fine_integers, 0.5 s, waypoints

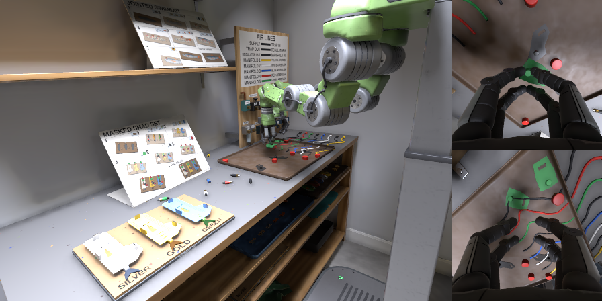R 613 -329 90, -1 -1 -100, -54 -84 1, 29, tips 18 -22 146, 18 23 147, -18 22 147, -18 -22 147. L 550 -119 88, 0 0 -100, -79 61 0, 6, tips 18 13 146, 18 -9 146, -18 -6 146, -18 6 146. Base. Camera -141 941 439, 65 -70 -29, -74 -67 -6
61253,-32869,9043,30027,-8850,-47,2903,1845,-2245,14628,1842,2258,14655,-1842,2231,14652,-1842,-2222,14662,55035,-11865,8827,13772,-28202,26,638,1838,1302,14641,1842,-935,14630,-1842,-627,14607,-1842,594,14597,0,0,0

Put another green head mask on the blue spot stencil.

61038,-33047,9127,30098,-8868,-72,2842,1845,-2251,14627,1842,2266,14650,-1842,2218,14648,-1842,-2229,14657,54854,-11983,8966,13903,-28188,32,0,1838,837,14476,1842,-316,14415,-1842,-2,14362,-1842,39,14365,176,76,98
